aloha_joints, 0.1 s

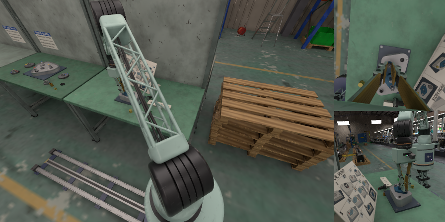R joints 41 62 70 0 49 138, 766 -634 104, -1 0 -100, 4 -100 0, 14. Torso joints 228. Base. Camera 11 135 859, 27 -64 -72, -92 -38 0
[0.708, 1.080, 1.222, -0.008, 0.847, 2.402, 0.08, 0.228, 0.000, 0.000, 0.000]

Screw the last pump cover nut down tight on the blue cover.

[0.709, 1.079, 1.225, -0.008, 0.844, 2.761, 0.00, 0.228, 0.000, 0.000, 0.000]
